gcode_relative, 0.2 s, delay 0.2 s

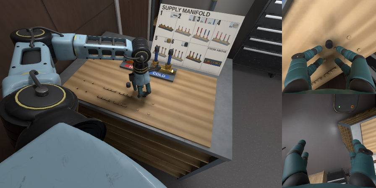R 447 -320 360, 0 0 -100, 0 100 0, 112, tips 19 -66 131, 19 66 131, -19 66 131, -19 -66 131. L 395 330 59, 0 0 -100, -39 -92 0, 33, tips 18 25 131, 19 -24 131, -19 -23 131, -19 23 131. Base. Head 44 53. Camera 107 52 564, 44 42 -80, 69 -72 0

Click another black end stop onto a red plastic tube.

T2 G91 G1 X0.0 Y-0.2 Z-8.1 A0.0 B0.0 C0.0 S32.7
